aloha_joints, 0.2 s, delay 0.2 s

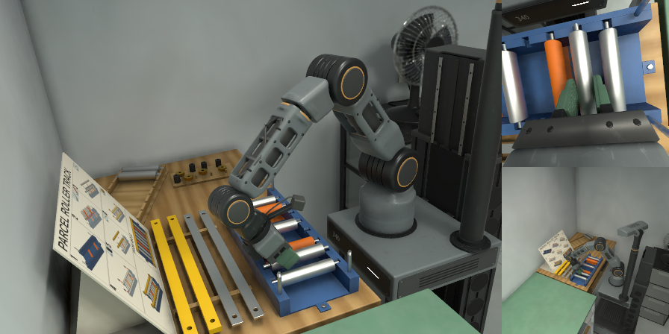R joints -14 29 101 9 85 10, 400 116 54, -59 0 -81, -1 100 1, 27. Torso joints 398. Base. Camera 691 813 616, -28 -86 -42, -94 34 -8
[-0.250, 0.513, 1.764, 0.149, 1.481, 0.182, 0.28, 0.398, 0.000, 0.000, 0.000]

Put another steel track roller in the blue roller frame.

[-0.251, 0.530, 1.771, 0.149, 1.451, 0.179, 0.39, 0.398, 0.000, 0.000, 0.000]
